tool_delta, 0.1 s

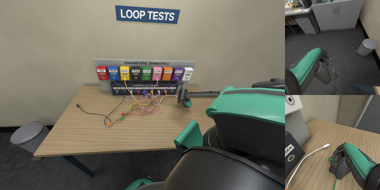R 342 532 553, -12 87 48, 99 9 7, 0, tips 15 35 106, 19 56 108, 7 45 63, -10 43 56, -22 42 51. L -570 382 -60, -4 89 45, 89 -17 43, 10, tips 18 -29 106, 18 -65 108, 6 -44 74, -10 -41 66, -22 -39 60. Base. Head -41 37. Camera 558, 3 64 76, 100 -5 0

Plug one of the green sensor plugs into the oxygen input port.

R517483492512495505501t501515492i504484488m500501499r500499500l501499501 L500500500500500500501t500500501i500500500m500501500r500500499l500500500 B500500500
